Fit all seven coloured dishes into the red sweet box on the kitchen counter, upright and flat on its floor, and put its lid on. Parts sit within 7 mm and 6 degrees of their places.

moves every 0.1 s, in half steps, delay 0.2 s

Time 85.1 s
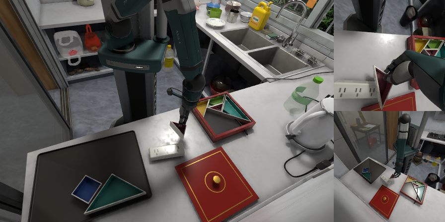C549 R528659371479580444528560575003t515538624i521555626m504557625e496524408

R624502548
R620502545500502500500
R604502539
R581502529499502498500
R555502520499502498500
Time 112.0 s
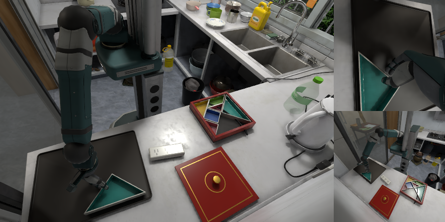C549 R447676305554580474428560534017t515531624i521563626m504563625e441555376

Rt500505500i500495500m500496500
R500502500
Ri500494500m500495500
Ri500494500m500495500
Rt500499500i500494500m500495500
Rt500502500i500498500m501500500
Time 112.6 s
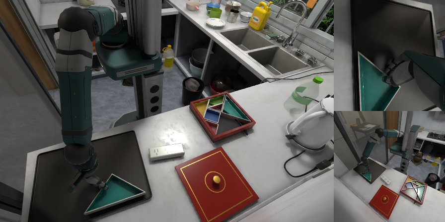C549 R447676305554580474428560534009t515534625i521558626m504558625e441556376

Rt501507498i500497498m500500499
Rt501512497i500496498m500499499
Rt501513496i500494497m500498499
Rt501511497
Ri500493498m500496499
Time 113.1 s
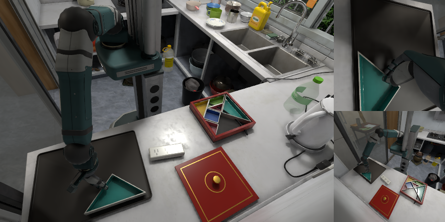C549 R447676305554580474428560534006t515535624i521555625m504557625e441556376

Rm500496498
hold
hold
R500476500
R498454510500506500500
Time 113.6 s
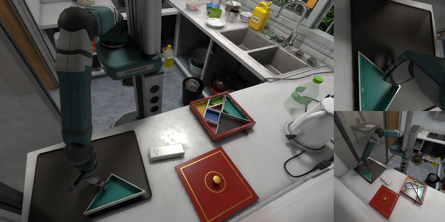C549 R447676305554580474428560534004t515536624i522555626m504556625e441556376

R482464547500530500500
R469486581500552500500
R473498572500544500500
R485500544500526500500
R493500519500512500500
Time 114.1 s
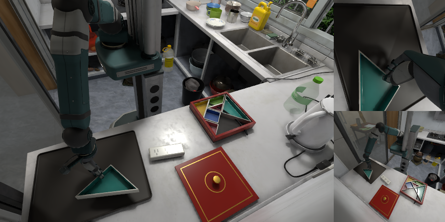C549 R443670316546580461439560551003t515537624i522555626m504555624e439545381

hold
hold
hold
hold
R500506500500498500500i499493497
R500512500
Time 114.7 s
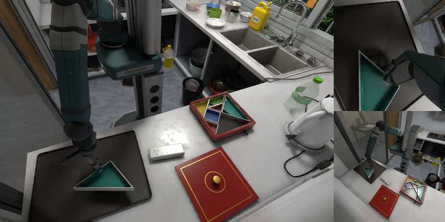C549 R441670319543580458443560556003t515537624i522555626m504555624e439541383

R500518500498498500500
R500520502498498500500
R500516502
R500510500
R500508500
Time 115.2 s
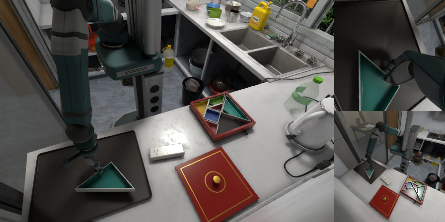C549 R441674319544580458442560555003t515537624i522555625m504555624e439544381

hold
R500502502
hold
hold
hold
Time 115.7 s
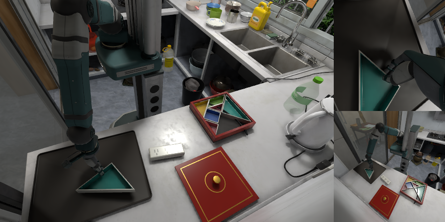C549 R441676319544580458442560555003t515537624i522555625m504555624e439546381

Rt500505499i499497499m500499500
R500500500t500501500i500501500m500500501
Rt500498500i500502500m500502500
Rt500497500i501504500m500505500
Rt500496499i500507500m500507500
Ri500508500
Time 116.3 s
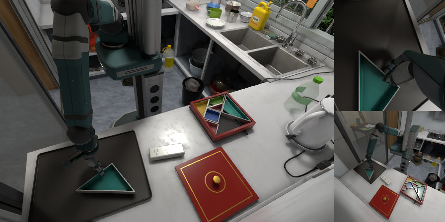C549 R441676319544580458442560555007t515534625i521556625m504555625e439546381

Rt500497499i499505500
Rt500499500i500501500m500503501
Rm500503501
Rt500501500m500504501
Rt500501500m500504502
Rm500504502
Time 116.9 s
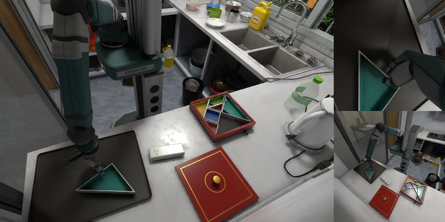C549 R441676319544580458442560555016t515530624i522563625m504561624e439545381

Rm500505502
R500486500
R500460500
R500440500m500501500
R500434502500498500500m500498499
R502450499498486500500m500497499
R503476495492466500500
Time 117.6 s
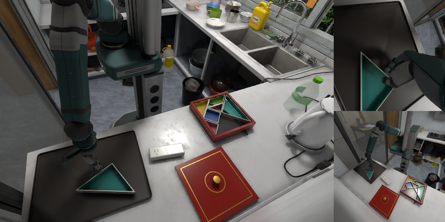C549 R441667319544580458442561554018t515531624i522563625m504566626e439538385

R504496493487448503500
R506502491484438504500
R509500490483434508500
R509498490483432510500
R509498490482432512500
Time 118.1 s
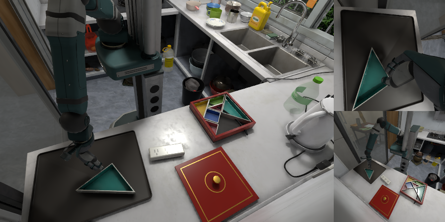C549 R443662318557577471425563520017t515531624i522562625m504563625e438535387

R509500490482432514500
R511500490481432516500
R513498491483430518500
R515496491482430520500
R515498491482432522500
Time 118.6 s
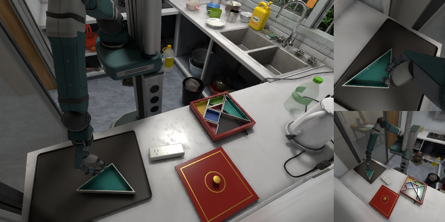C549 R446662316557582496424551460017t515531624i522562625m504563625e438535387

R515498491481432524500
R517498492481432526500
R518498494482432529500
R518500494482432530500
R516500496482440529500
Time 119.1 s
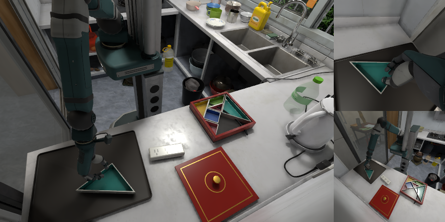C549 R448662315536593511453528416017t515531624i522562625m504563625e440535387

R515500498485450525500
R511500499489464520500
R506502500493478513500
R504502499497488505500
hold
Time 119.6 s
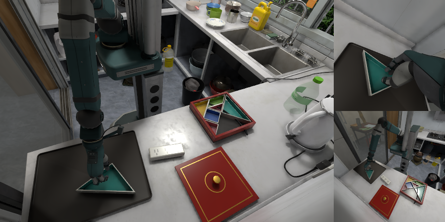C549 R451662313504600508498508400017t515531624i522562625m504563625e443535387

R502498500500500500500
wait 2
R500500500t500499501i500502501
Rt500490502i499513503m500492494
Rt500475502i497528502m501482476
Rt500466500i496534499m502482461
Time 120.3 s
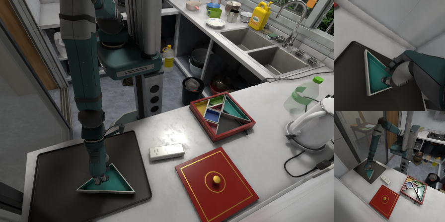C549 R451662313503600507501507400017t515530624i522563625m504563625e443535387

Rt500468498i495530496m502488461
Rt500478496i496518496m501499474
Rm500500487
Rm500501494
hold
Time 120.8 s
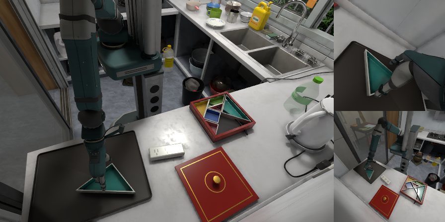C549 R451662313503600507501507400065t515493624i516603625m506543580e443535387

Rt500503501i500498501
Rt500517501i500488501
hold
Rt500513500i500487500
Rt500511500i500489500
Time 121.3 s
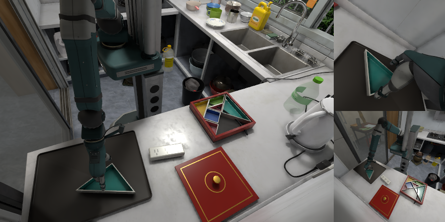C549 R451662313503600507501507400058t515497625i515597626m506544575e443535387

Ri500494500
R500500500500502500500i500494500
R498502500t500505500i500496500
R498506500500502500500t500499500i500499500
R500512500t500505500i500493500m500500499
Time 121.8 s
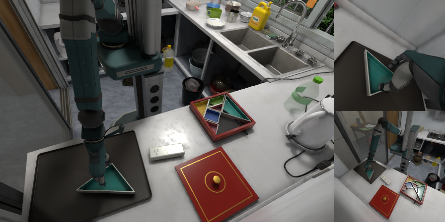C549 R451662313503600507501507400037t515511625i515584625m506544575e443535387

R500518500500502498500t500499500i500499500
R500520500
R500522500
R500520502m500500501
R500520502
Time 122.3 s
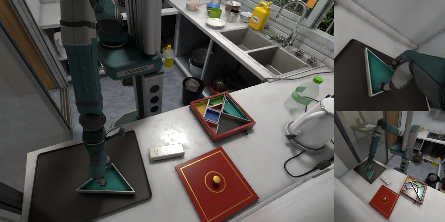C549 R451667313504600507499507400035t515513625i515581625m506544574e443537385

R498518500
R500518500
R500518500
R500518500
R500516500
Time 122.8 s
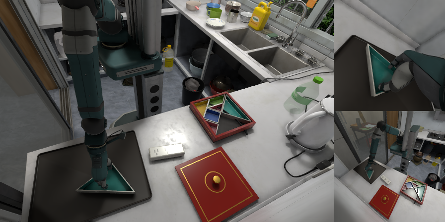C549 R451672313504600507499507400036t515512625i515581625m506544575e443541383

R500514500
R500510500
R500508500
hold
Ri500502500
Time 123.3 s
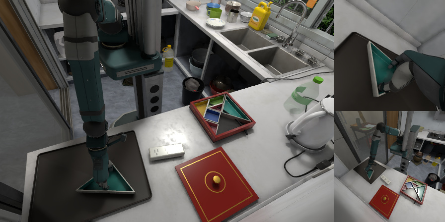C549 R451676313504600507499507400035t515512625i515581625m506544575e444545381

Ri499502500
hold
Rt500498500i499504500
Rt500486500i500517499
Rt500477499i501530496
Rt501483500i502529494
Rt500477496i502528491
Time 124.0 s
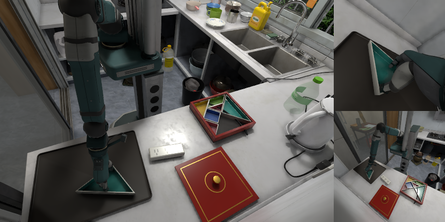C549 R451676313504600507499507400043t515508626i515590626m506544575e444545381

Rt500471493
Rt500465490i501524491
Rt500461488i501523493
Rt500457486i500523493
Rt500454483i500523492
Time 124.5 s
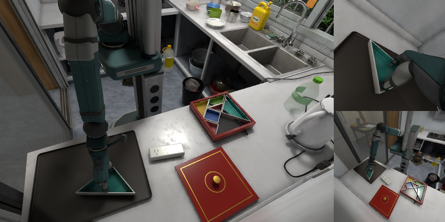C549 R451676313504600508499508400043t516511627i516593626m506544575e444545381

Rt500452481i500525491
Rt500452479i500528490
Rt500451477i500531490
R500500502t500450476i500532490
Rt500451476i500534489
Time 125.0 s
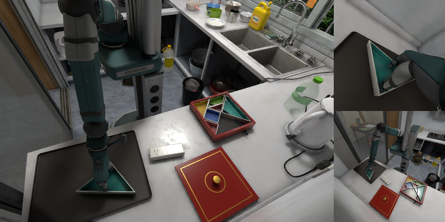C549 R451676313504600507499507400045t516505627i516586627m506544575e444545381

Rt500451476i500535489
Ri500536489
hold
Ri501538488
hold
Ri501538487
Ri501539487
R500500500500500500500i501540487
hold
Ri501541486
hold
Ri501541485
hold
Ri501543485
Ri500544485
hold
hold
R498500500i501543484
hold
Ri501544483
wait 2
Ri501545482
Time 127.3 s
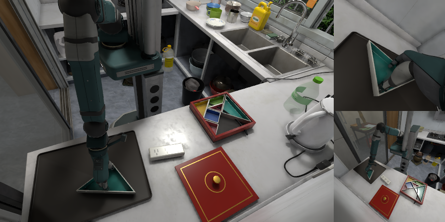C549 R451676313504600506499506400045t517504627i516585626m506544575e444545381

hold
hold
Ri501546481
Ri501547481
hold
hold
Ri500548481
Ri500549480
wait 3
Ri500549479
hold
Ri501550478
hold
Ri501551478
hold
hold
R500494502i501552477
R500486502
R500470500
R498456500
R500450500
R500450500
